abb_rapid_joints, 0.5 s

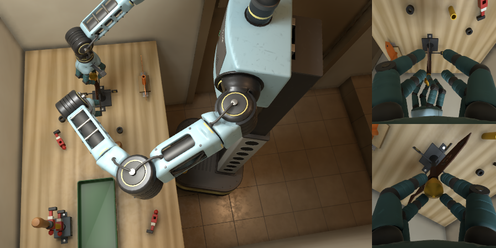R joints 81 -6 -120 40 -73 64 168, 557 -8 205, 0 0 -100, 55 84 0, 18, tips 19 -17 131, 19 17 131, -19 17 131, -19 -17 131. L joints 73 45 -91 88 -91 59 56, 529 154 255, 10 -33 -94, 96 28 0, 24, tips 19 20 131, 19 -20 131, -19 -20 131, -19 20 131. Torso joints 916. Base. Camera 208 555 1300, -2 -36 -93, -99 -13 8
T_ROB_R: MoveAbsJ [81.2,-5.9,-120.2,40.1,-72.8,64.4,167.8], vmax, fine, tool0;
T_ROB_R: g_MoveTo 17.8;
T_ROB_R: Set_thumb [18.5,-16.8,130.8];
T_ROB_R: Set_index [18.6,17.1,131.1];
T_ROB_R: Set_middle [-18.6,17.1,130.8];
T_ROB_R: Set_ring [-18.6,-16.7,130.9];
T_ROB_L: MoveAbsJ [72.6,45.2,-90.6,87.8,-90.7,59.4,56.0], vmax, fine, tool0;
T_ROB_L: g_MoveTo 24.3;
T_ROB_L: Set_thumb [18.6,20.2,131.3];
T_ROB_L: Set_index [18.6,-20.3,130.8];
T_ROB_L: Set_middle [-18.6,-20.3,130.8];
T_ROB_L: Set_ring [-18.6,20.3,130.8];
Set_torso [915.9];
Set_base [0.0,0.0,0.0];

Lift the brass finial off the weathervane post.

T_ROB_R: MoveAbsJ [81.1,-5.9,-119.9,39.7,-72.8,64.8,165.3], vmax, fine, tool0;
T_ROB_R: g_MoveTo 3.5;
T_ROB_R: Set_thumb [18.5,-9.7,130.8];
T_ROB_R: Set_index [18.6,8.8,131.2];
T_ROB_R: Set_middle [-18.6,10.3,130.8];
T_ROB_R: Set_ring [-18.6,-8.3,131.0];
T_ROB_L: g_MoveTo 24.1;
T_ROB_L: Set_thumb [18.6,20.3,131.8];
T_ROB_L: Set_index [18.6,-20.6,131.1];
T_ROB_L: Set_middle [-18.6,-20.6,131.1];
T_ROB_L: Set_ring [-18.6,20.5,131.1];
Set_base [-0.1,-0.1,0.0];
